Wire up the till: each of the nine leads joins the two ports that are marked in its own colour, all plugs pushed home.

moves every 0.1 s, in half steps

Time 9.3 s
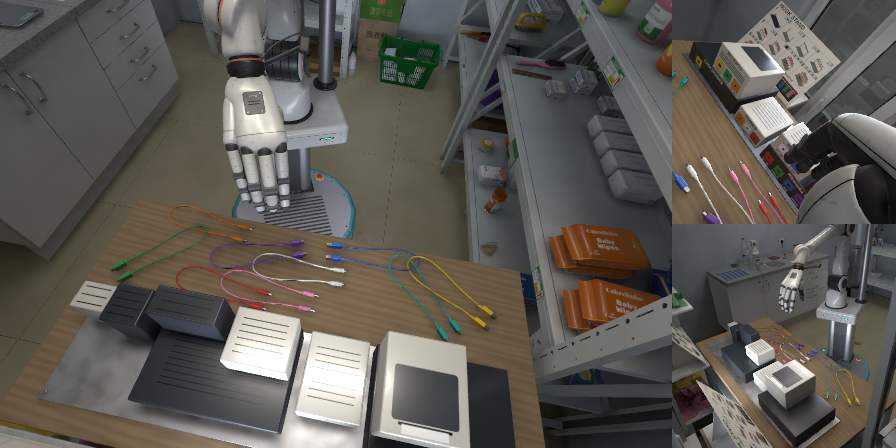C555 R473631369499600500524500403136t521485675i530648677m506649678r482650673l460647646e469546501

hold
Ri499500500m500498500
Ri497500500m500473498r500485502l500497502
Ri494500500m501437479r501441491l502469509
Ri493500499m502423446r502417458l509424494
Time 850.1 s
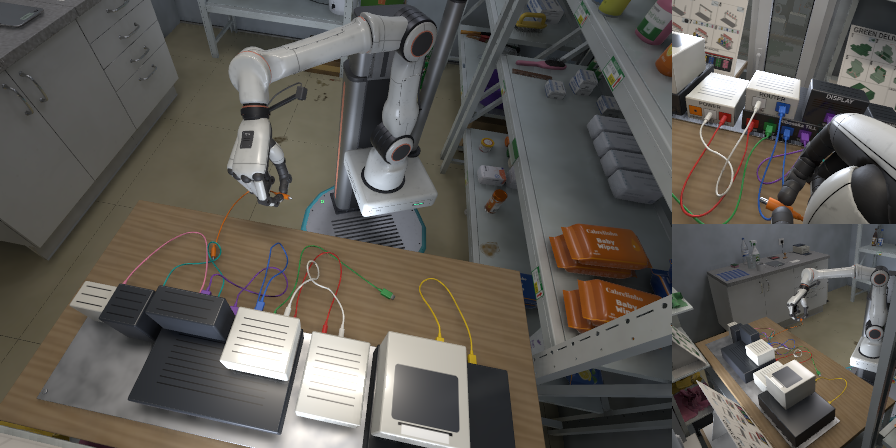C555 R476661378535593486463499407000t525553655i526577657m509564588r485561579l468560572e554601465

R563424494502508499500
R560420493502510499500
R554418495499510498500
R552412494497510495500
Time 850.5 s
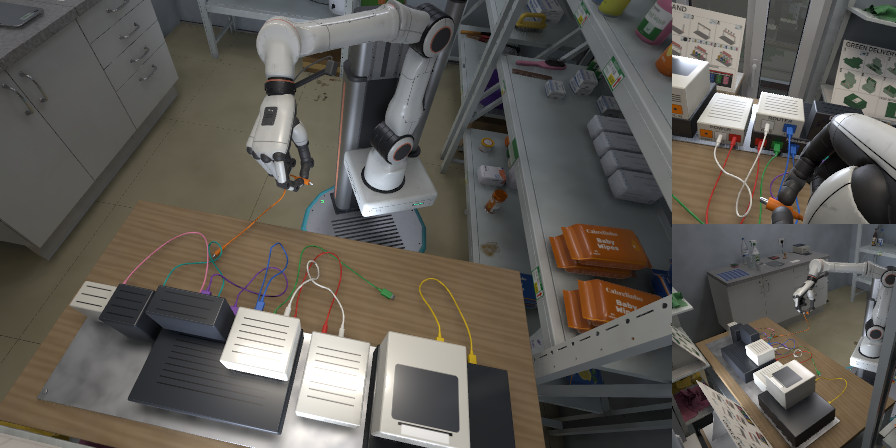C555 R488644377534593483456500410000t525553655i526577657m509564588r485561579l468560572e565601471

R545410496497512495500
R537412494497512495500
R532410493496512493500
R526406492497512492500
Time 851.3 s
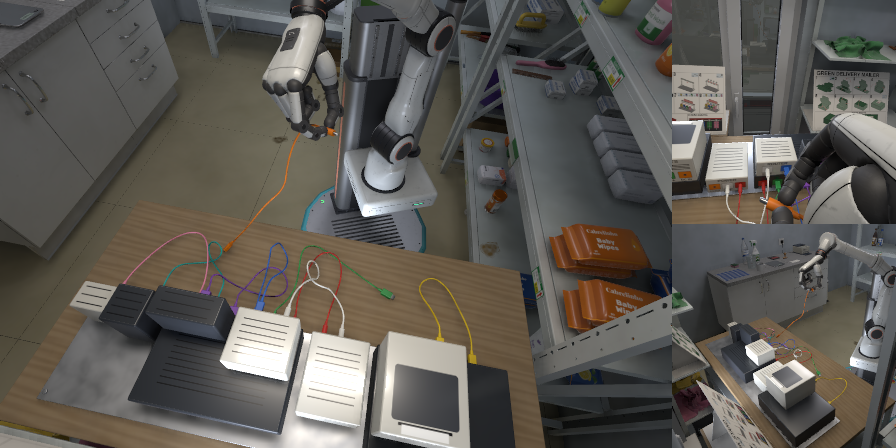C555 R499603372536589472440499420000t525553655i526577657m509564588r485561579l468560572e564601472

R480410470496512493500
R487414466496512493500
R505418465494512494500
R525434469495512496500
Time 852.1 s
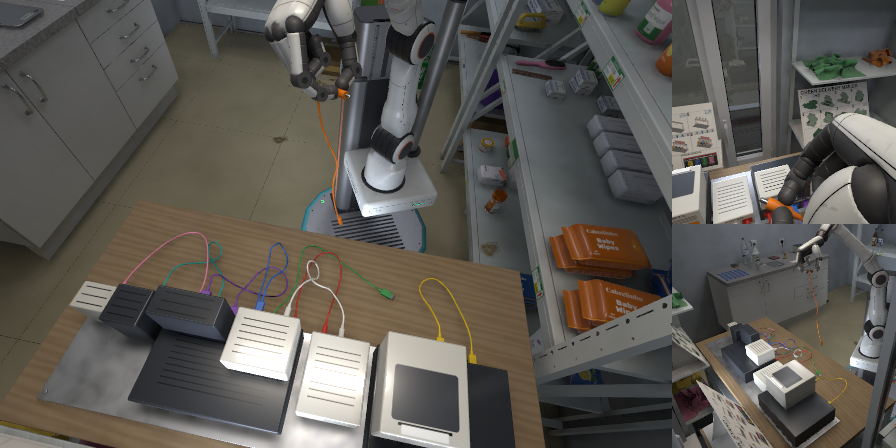C555 R503579361537585463429500430000t525553655i526577657m509564588r485561579l468560572e551601461

Rt503520489i504481488
Rt502516491i503485491m500500499r500501499l501500499
Rt502512494i502489494m500501498r500501498
Rt502510495i502491495m500500499r500501499
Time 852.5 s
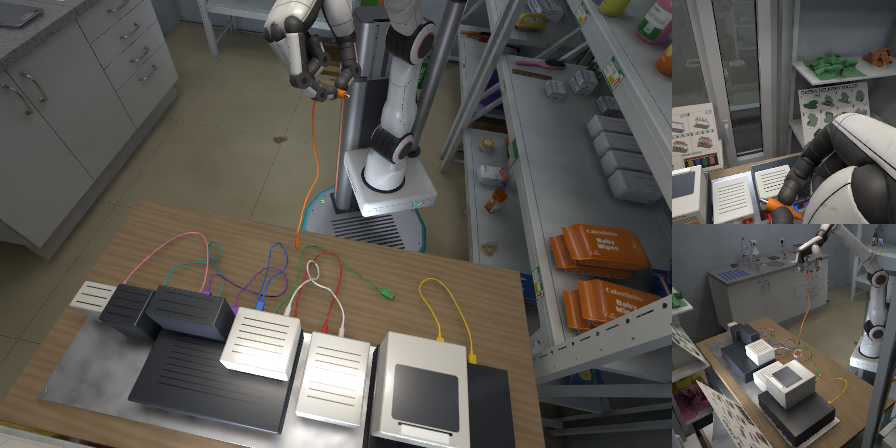C555 R503579361537585463429500429000t525552655i526577657m509565587r485562578l468560571e551601461

R501500502m500500501
Rr500500501l501500501
R500500500
R500500500
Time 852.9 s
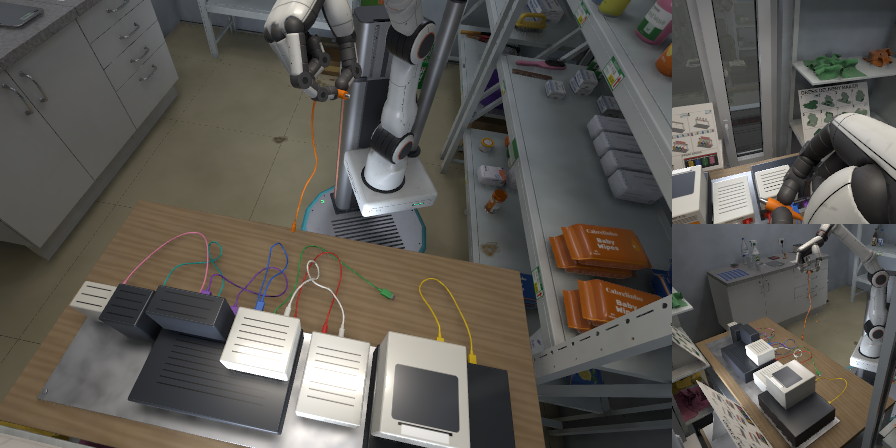C555 R503579361537585463429500429000t525552655i527577657m509565588r486562579l469560572e551601461

hold
hold
hold
hold
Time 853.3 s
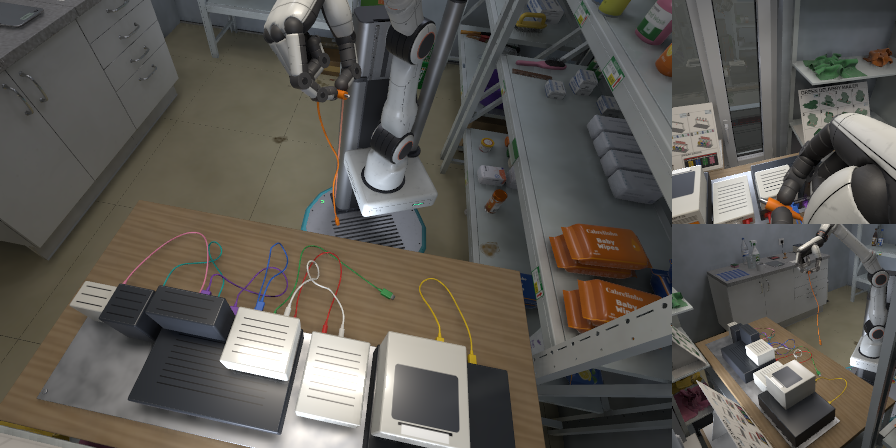C555 R503579361537585463429500429000t525552655i527577657m509565588r486562579l469560572e551601461

hold
hold
hold
hold
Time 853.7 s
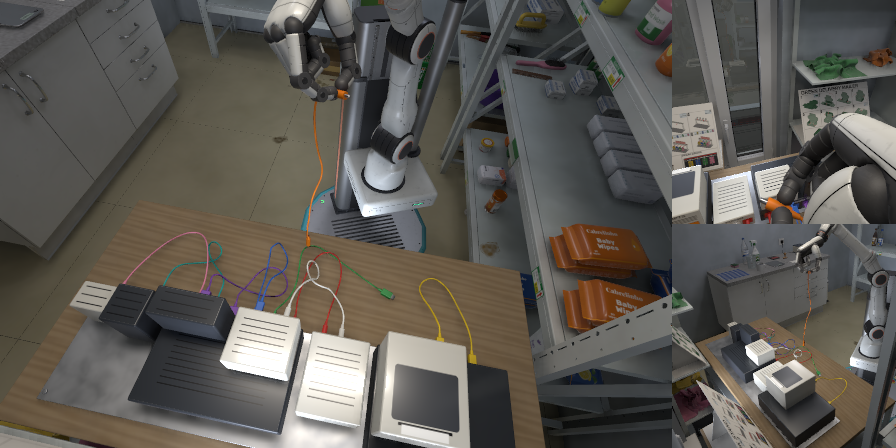C555 R503579361537585463429500429000t525552655i527577657m509565588r486562579l469560572e551601461

hold
hold
hold
hold
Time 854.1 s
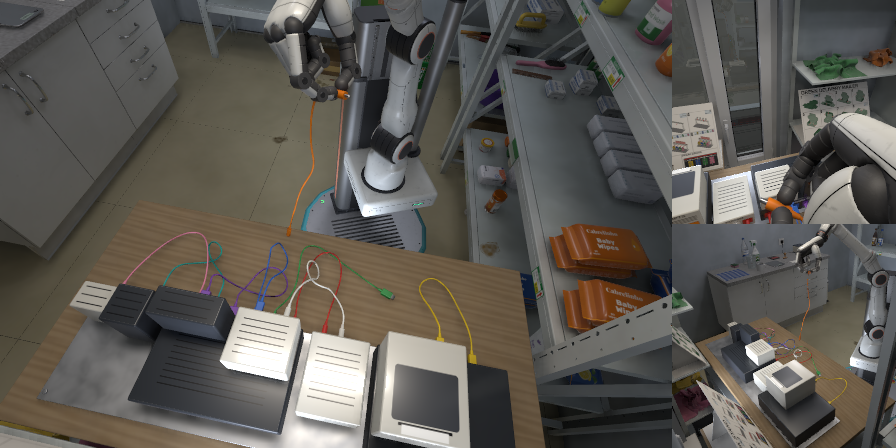C555 R503579361537585463429500429000t525552655i527577657m509565588r486562579l469560572e551601461

hold
hold
hold
hold
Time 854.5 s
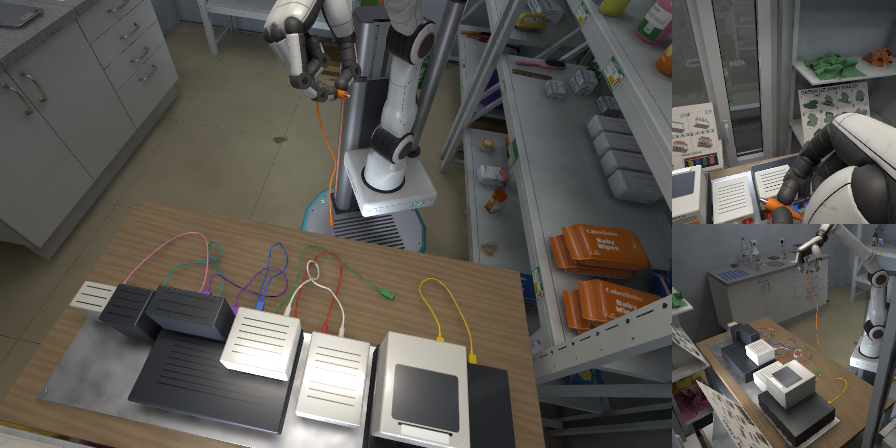C555 R503579361537585463429500429000t525552655i527577657m509565588r486562579l469560572e551601461

hold
hold
hold
hold
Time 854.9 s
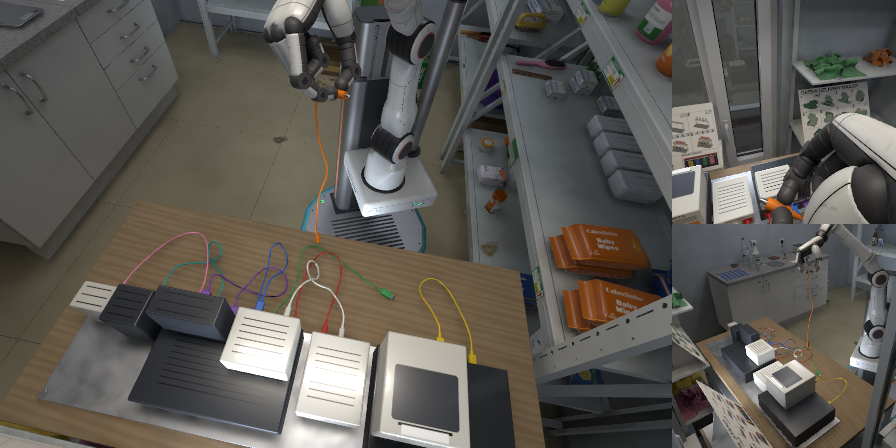C555 R503579361537585463429500429000t525552655i527577657m509565588r486562579l469560572e551601461

hold
hold
hold
hold
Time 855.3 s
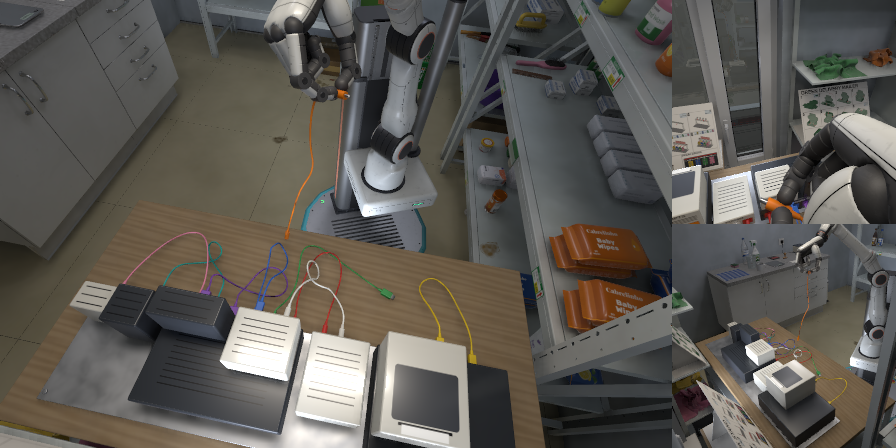C555 R503579361537585463429500429000t525552655i527577657m509565588r486562579l469560572e551601461

hold
hold
hold
hold
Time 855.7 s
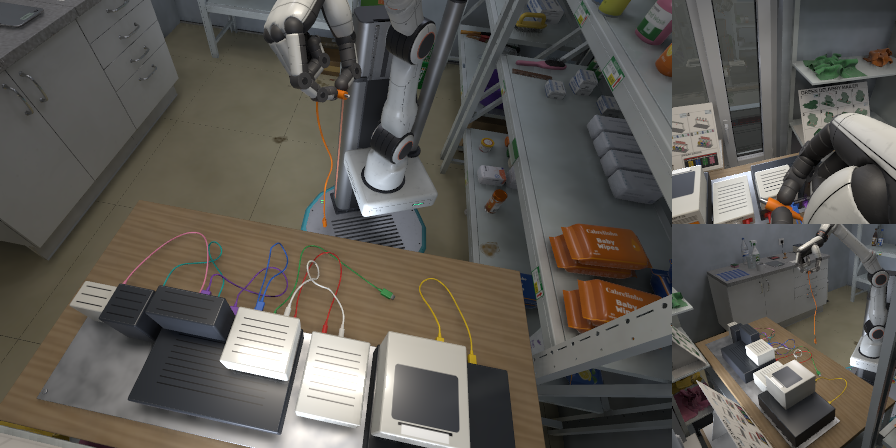C555 R503579361537585463429500429000t525552655i527577657m509565588r486562579l469560572e551601461

hold
hold
hold
hold
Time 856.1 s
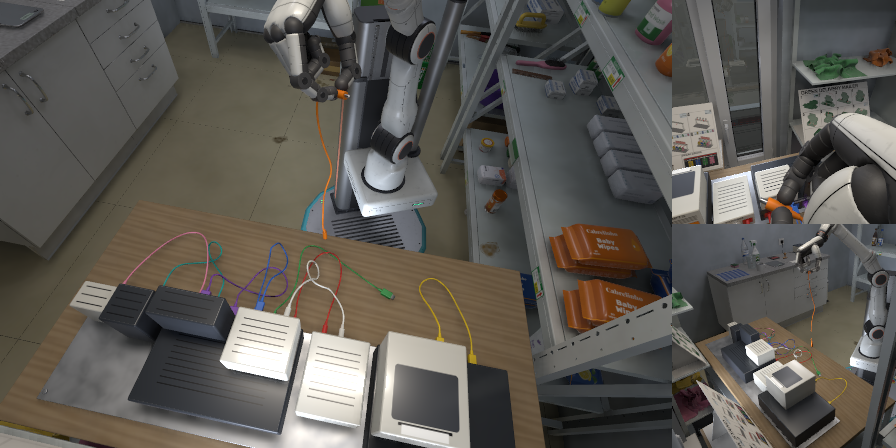C555 R503579361537585463429500429000t525552655i527577657m509565588r486562579l469560572e551601461

hold
hold
hold
hold
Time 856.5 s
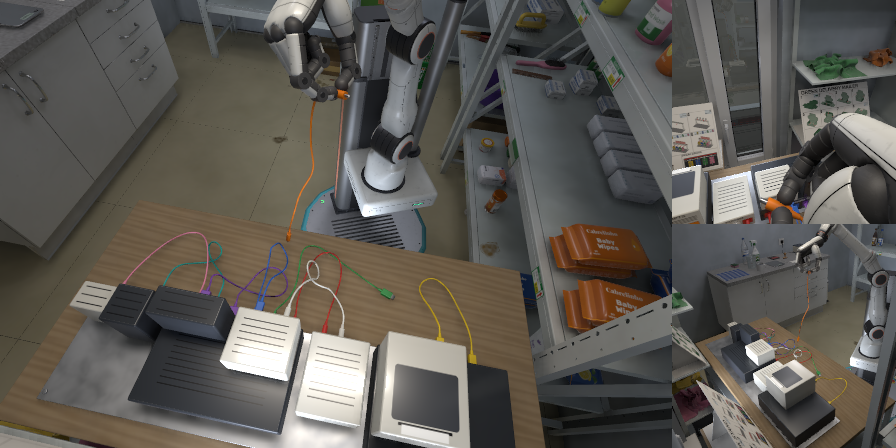C555 R503579361537585463429500429000t525552655i527577657m509565588r486562579l469560572e551601461

hold
hold
hold
hold
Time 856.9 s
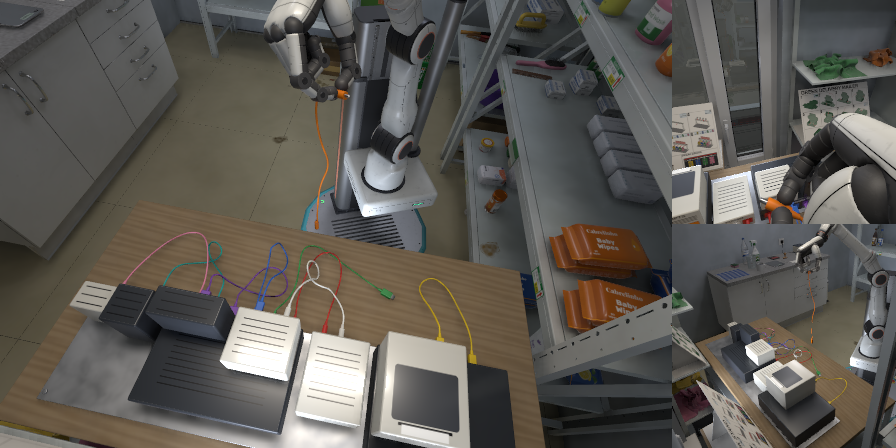C555 R503579361537585463429500429000t525552655i527577657m509565588r486562579l469560572e551601461

hold
hold
hold
hold
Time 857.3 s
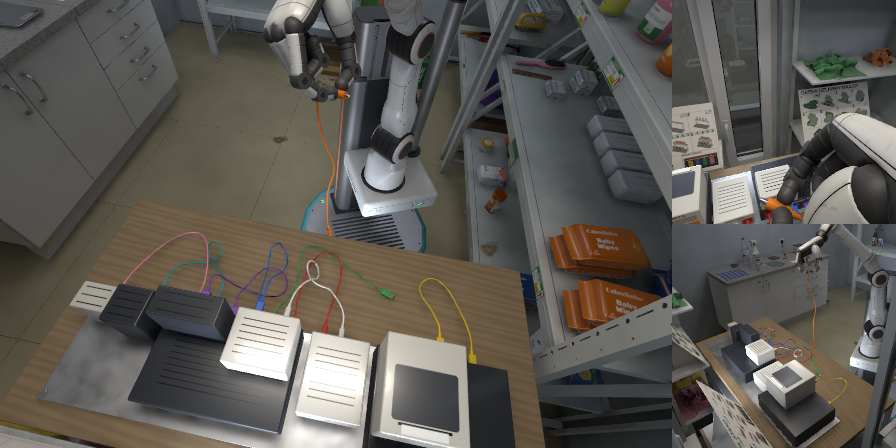C555 R503579361537585463429500429000t525552655i527577657m509565588r486562579l469560572e551601461

hold
hold
hold
hold
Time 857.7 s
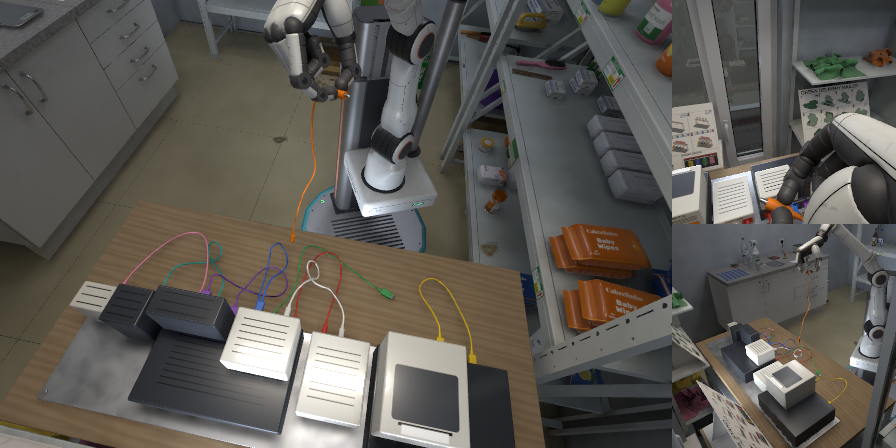C555 R503579361537585463429500429000t525552655i527577657m509565588r486562579l469560572e551601461

hold
hold
Rt503511494i501491495
hold
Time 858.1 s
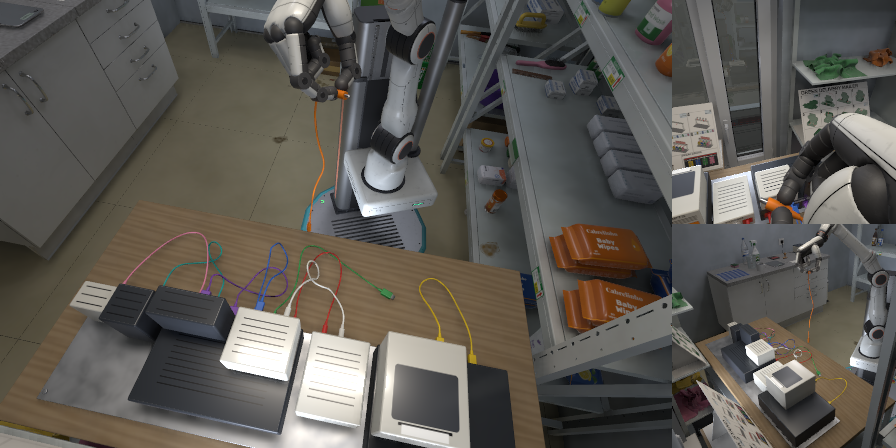C555 R503579361537585463429500429000t525552655i527577657m509565588r486562579l469560572e551601461

hold
hold
hold
hold
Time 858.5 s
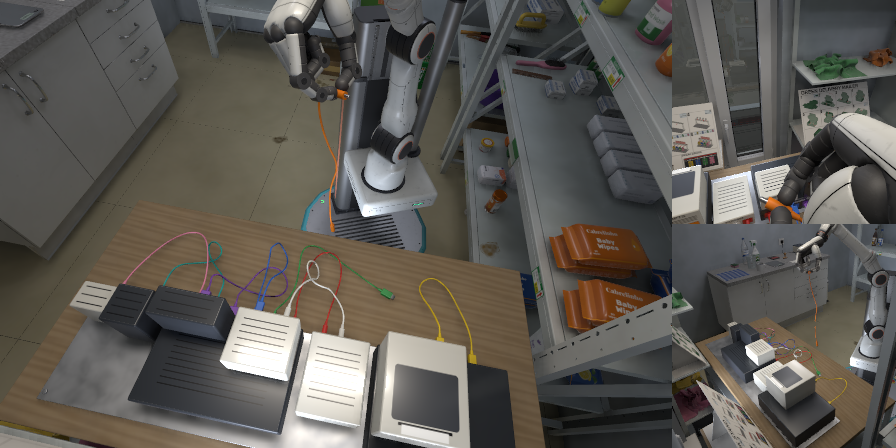C555 R503579361537585463429500429000t526552655i526577657m509565588r486562579l469560572e551601461

hold
hold
hold
hold
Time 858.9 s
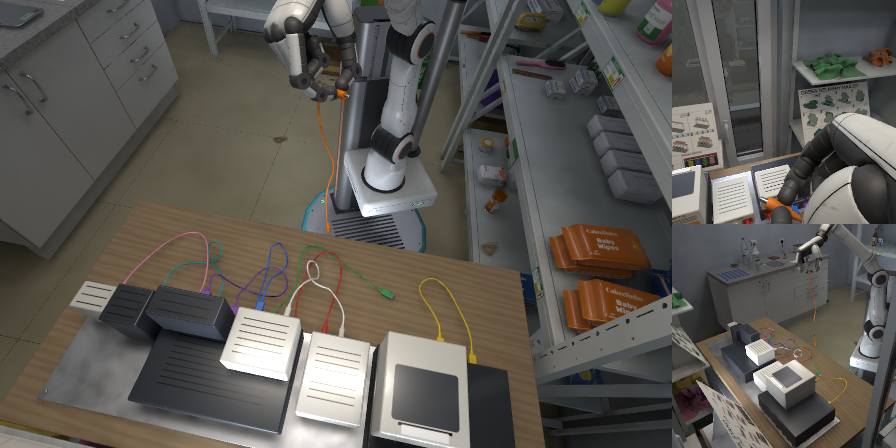C555 R503579361537585463429500429000t526552655i526577657m509565588r486562579l469560572e551601461

hold
hold
hold
hold
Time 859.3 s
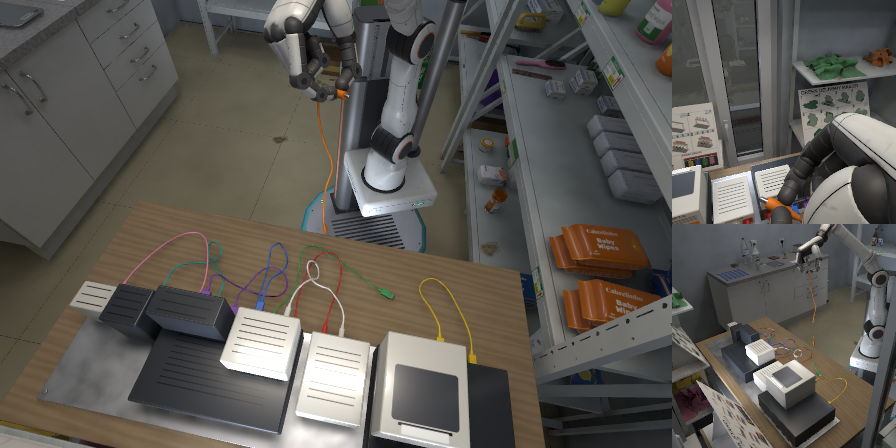C555 R503579361537585463429500429000t526552655i526577657m509565588r486562579l469560572e551601461

hold
hold
hold
hold
